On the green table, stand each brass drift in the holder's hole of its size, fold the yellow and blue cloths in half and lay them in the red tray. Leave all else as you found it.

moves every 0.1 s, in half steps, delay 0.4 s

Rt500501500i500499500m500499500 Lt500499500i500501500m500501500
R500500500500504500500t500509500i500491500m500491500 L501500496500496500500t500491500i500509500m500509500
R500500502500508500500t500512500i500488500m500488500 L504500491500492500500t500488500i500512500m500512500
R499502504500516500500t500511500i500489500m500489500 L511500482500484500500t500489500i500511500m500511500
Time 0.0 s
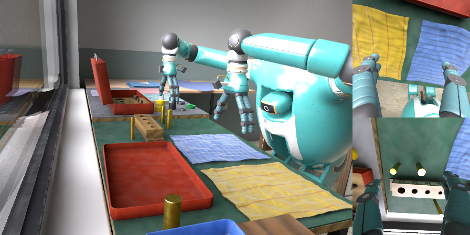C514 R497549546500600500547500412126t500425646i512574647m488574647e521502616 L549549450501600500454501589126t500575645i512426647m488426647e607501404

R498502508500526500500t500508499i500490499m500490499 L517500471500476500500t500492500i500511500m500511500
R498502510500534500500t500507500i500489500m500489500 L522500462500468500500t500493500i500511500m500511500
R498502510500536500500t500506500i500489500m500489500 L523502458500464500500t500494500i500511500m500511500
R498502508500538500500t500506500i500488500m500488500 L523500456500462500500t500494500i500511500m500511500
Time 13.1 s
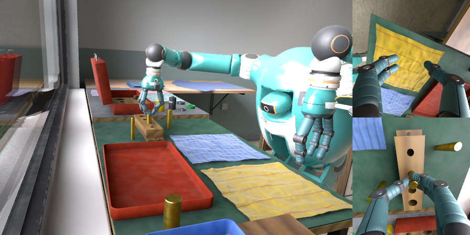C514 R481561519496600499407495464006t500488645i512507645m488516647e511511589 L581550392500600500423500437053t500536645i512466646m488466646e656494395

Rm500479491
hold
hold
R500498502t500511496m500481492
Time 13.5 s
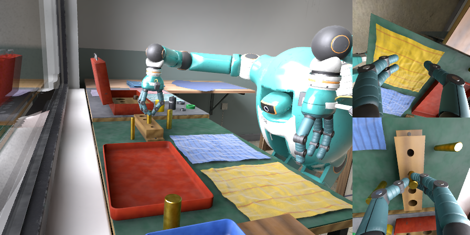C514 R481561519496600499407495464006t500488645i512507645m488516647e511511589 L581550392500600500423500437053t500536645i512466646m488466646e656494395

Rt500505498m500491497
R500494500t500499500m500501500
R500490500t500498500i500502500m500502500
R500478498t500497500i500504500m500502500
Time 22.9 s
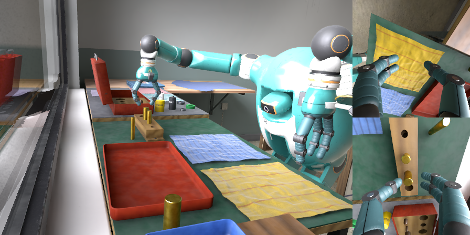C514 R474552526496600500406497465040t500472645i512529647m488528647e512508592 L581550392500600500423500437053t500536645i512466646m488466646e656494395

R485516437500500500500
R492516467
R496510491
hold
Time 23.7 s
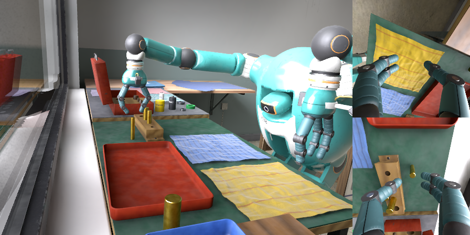C514 R467555498500600500407500464040t500471645i512528647m488528647e514507555 L581550392500600500423500437053t500536645i512466646m488466646e656494395

R500520498i500495500m500494500
R501536496t500504500i500495500
R501544496t500504500i500495500m500494500
R500540498t500504500i500495500m500494500
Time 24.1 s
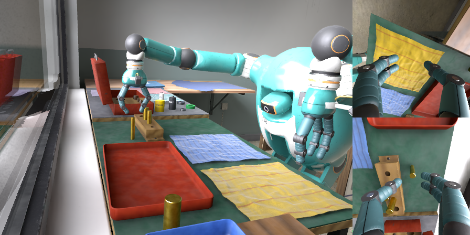C514 R467555498500600500407500464040t500471645i512528647m488528647e514508555 L581550392500600500423500437053t500536645i512466646m488466646e656494395

R498526500t500504500i500495500m500494500
R500512500t500504500i500495500m500494499
Rt500504500i500495500m500494499
Rt500504500i500495500m500494500
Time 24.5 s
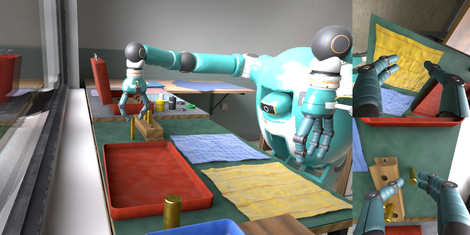C514 R467563497500600500407500464029t500476645i512522647m488521647e514511555 L581550392500600500423500437053t500536645i512466646m488466646e656494395

Rt500504500i500495500
Rt500504500i500495500m500496500
Rt500504500i500495500m500495500
Rt500504500i500495500m500495500
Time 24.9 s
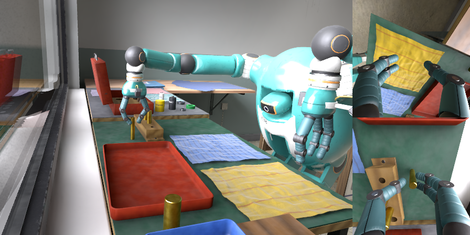C514 R467565497500600500407500464018t500481645i512516647m488515646e514513556 L581550392500600500423500437053t500536645i512466646m488466646e656494395

Rt500499500i500495500m500499500
Ri500494500m500500499
Rt500505498i500497498m500495497
Rt500511496i500496497m500492497
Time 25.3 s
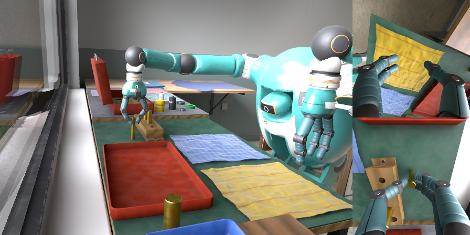C514 R467565497500600500407500464009t500485645i512511647m488511647e514513556 L581550392500600500423500437053t500536645i512466646m488466646e656494395

hold
R500498500
R500490500m500491497e500486500
R500478500i500496499
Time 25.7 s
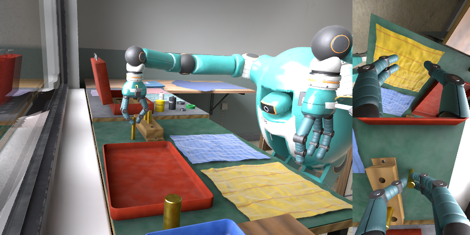C514 R467565497500600500407500464007t500485645i512507647m488510646e514513556 L581550392500600500423500437053t500536645i512466646m488466646e656494395

R500454500
R504438501
R522428512
R546436524t500509497i500495498m500490496
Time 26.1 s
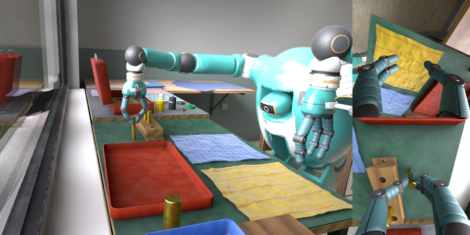C514 R467564497500600500407500464005t500487645i512507646m488510647e514512556 L581550392500600500423500437053t500536645i512466646m488466646e656494395

R567462537t500510496m500489496
R582490545t500511495i500494497m500488495
R565510537e492508566
R536518521t500512495i500493497m500487495
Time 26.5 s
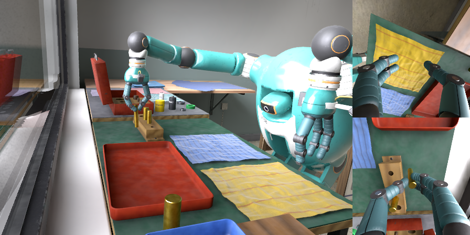C514 R471551499500600500407500464005t500487645i512507646m488510647e513506557 L581550392500600500423500437053t500536645i512466646m488466646e656494395

R515518506
R504510501
hold
R500500500
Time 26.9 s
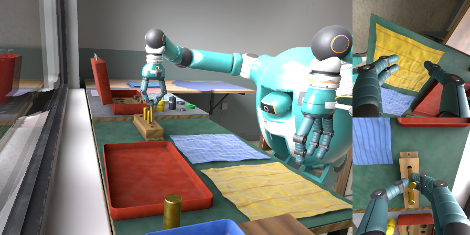C514 R484549507499600500407499464004t500487645i512507646m488510647e511507574 L581550392500600500423500437053t500536645i512466646m488466646e656494395

hold
hold
R500502500501500502500
R499506498502500507500
R499508496502500509500
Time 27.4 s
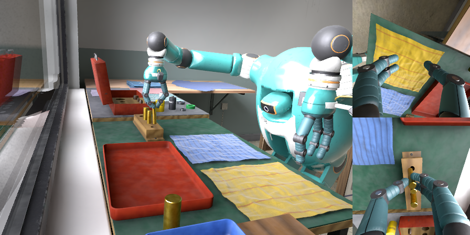C514 R486551507500600500407500464004t500487645i512507646m488509647e511508576 L581550392500600500423500437053t500536645i512466646m488466646e656494395

R499510496502500509500
R500510498502500509500i500495498m500487494
R500510498
R500510500
R500512500
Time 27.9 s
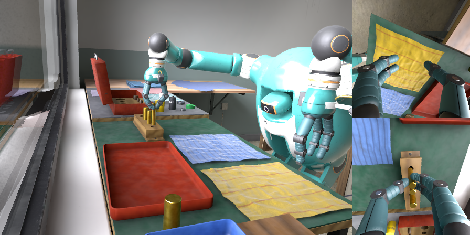C514 R485552507496600501407497464004t500487645i512507646m488509647e511508576 L581550392500600500423500437053t500536645i512466646m488466646e656494395

R500512500
R500510500
R500510500
R500510500
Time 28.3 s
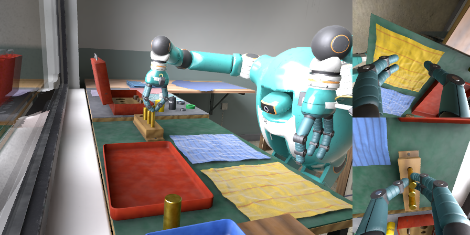C514 R485555506492600502407493464004t500487645i512507646m488509647e511509576 L581550392500600500423500437053t500536645i512466646m488466646e656494395

R500512500
R500512500
R500510500
R500510502
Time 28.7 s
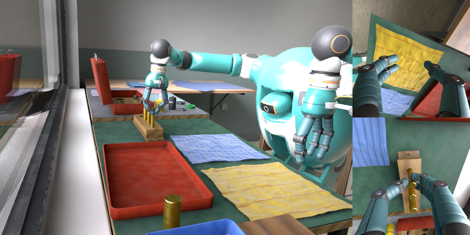C514 R485557506492600502407494464004t500487645i512507646m488509647e511510576 L581550392500600500423500437053t500536645i512466646m488466646e656494395

R500510502
R500510500
R500510500
R500512500
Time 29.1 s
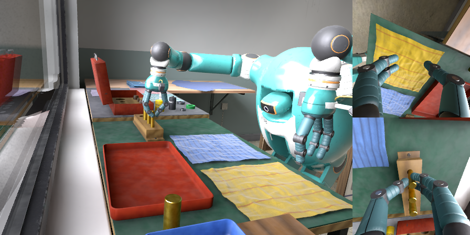C514 R485560506492600502407494464004t500487645i512507646m488509647e511512576 L581550392500600500423500437053t500536645i512466646m488466646e656494395

R500510500
R500508500
hold
R500500500
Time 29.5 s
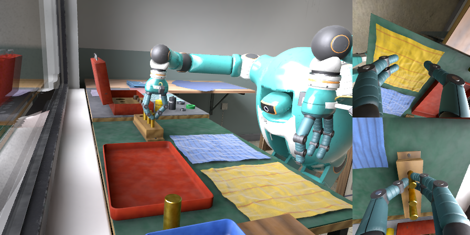C514 R485562506493600502407494464004t500487645i512507646m488509647e511513576 L581550392500600500423500437053t500536645i512466646m488466646e656494395

hold
hold
hold
hold
hold
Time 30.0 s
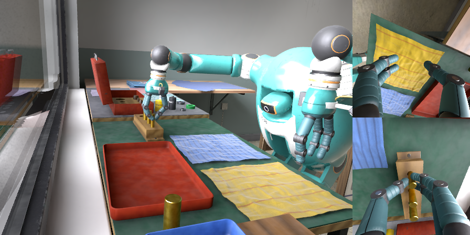C514 R485563506492600502407493464004t500487645i512507646m488509647e511513576 L581550392500600500423500437053t500536645i512466646m488466646e656494395

R500500502t500506498i500498499m500493497
R500496502t500499500i500499500m500499500
Rt500498500i500502500m500501500
R498492500t500497500i500503500m500503500
R498484500t500497500i500504500m500504500
R502474500t500493500i500511500m500510499
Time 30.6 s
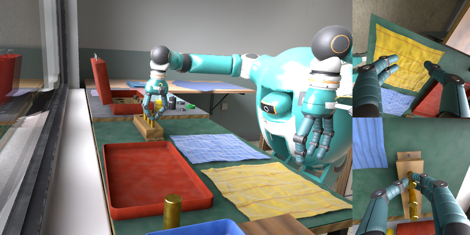C514 R485563506492600502407494464005t500487645i512507646m488510647e511513576 L581550392500600500423500437053t500536645i512466646m488466646e656494395

R507454504t500485500i500518500m500517499
R518442509500498498500t500489500m500514499
R552456525499496498500i500511501
R582482543499494496500m500503500
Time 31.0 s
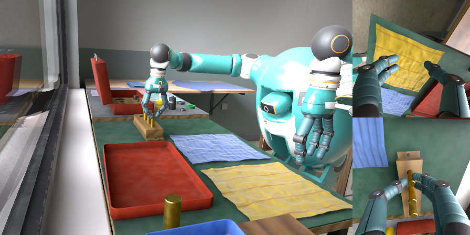C514 R485560506493600502407494464012t500483645i512510646m488513648e511512576 L581550392500600500423500437053t500536645i512466646m488466646e656494395

R596496553499494496500e505494563
R597500551499494496500i500501500
R599502551501494494500
R599502551501494494500
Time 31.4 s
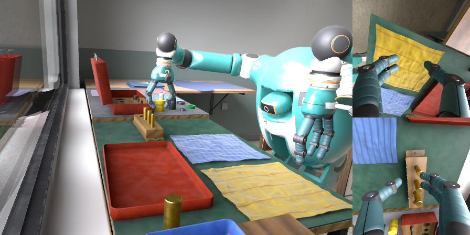C514 R493551510493600501408494462039t500471645i512527646m488528647e511508579 L581550392500600500423500437053t500536645i512466646m488466646e656494395

R601502552499494494500
R597502549499494494500
R590502545499494494500
R577500539
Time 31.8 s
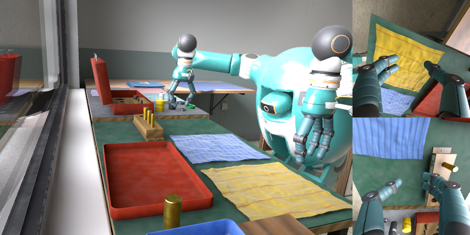C514 R514550521496600501409496458040t500471645i512528647m488528647e512508593 L581550392500600500423500437053t500536645i512466646m488466646e656494395

R555502528501498496500
R533502516501498496500
R515500508
hold
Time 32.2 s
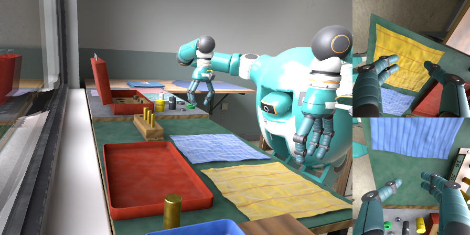C514 R534550531499600499411498454040t500471645i512528647m488528647e515506602 L581550392500600500423500437053t500536645i512466646m488466646e656494395

hold
hold
B502499496
B509495483
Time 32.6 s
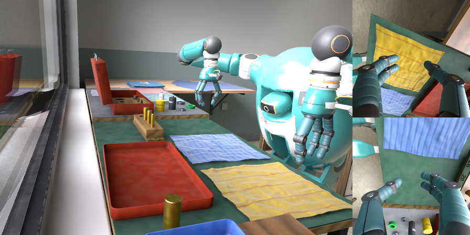C514 R540550535500600500412500453040t500471645i512528647m488528647e515506604 L581550392500600500423500437053t500536645i512466646m488466646e656494395

B518489466
R494504501 B526483450
B532479440
B534478435
B532479437
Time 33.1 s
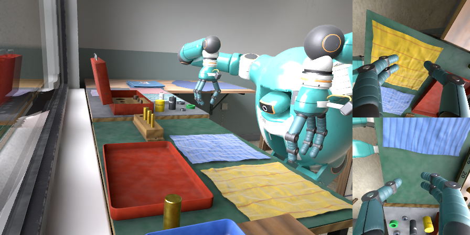C514 R538550538500600500410500456040t500471645i512528647m488528647e515506607 L574550394499600500421500439053t500536645i512466646m488466646e652494395

B528481444
B523486456
B514492474
hold
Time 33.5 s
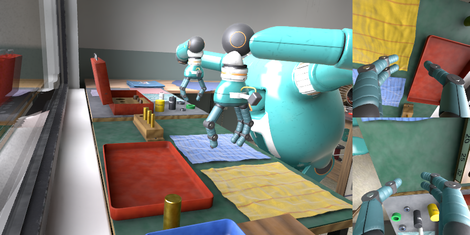C514 R523551558500600500404500473040t500471645i512528647m488528647e514506628 L533550410500600500411500455053t500536645i512466646m488466646e612494396

hold
hold
hold
hold
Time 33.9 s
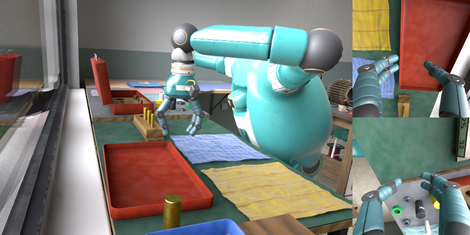C514 R516551572501600499401501484040t500471645i512528647m488528647e516506645 L508550424501600500406500465053t500536645i512466646m488466646e582494402

hold
hold
L500500490
L498500475
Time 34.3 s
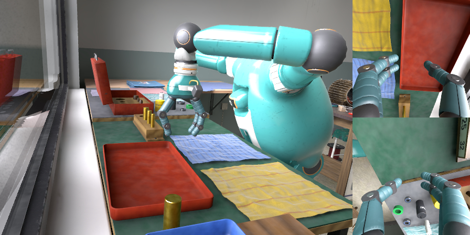C514 R517550571500600500401500484040t500471645i512528647m488528647e516506645 L510550424500600500406500465053t500536645i512466646m488466646e583494402

L498502450
L499502430
L498502409
L495502396
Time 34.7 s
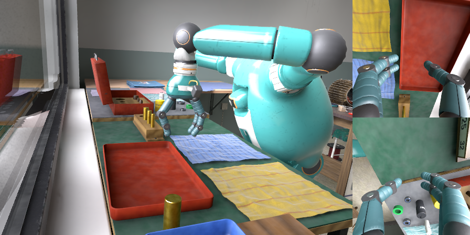C514 R517550572500600500401500484040t500471645i512528647m488528647e516506645 L510550422500600500406500465053t500536645i512466646m488466646e582494402

L496504390
L496504390
L496502390
L496502392
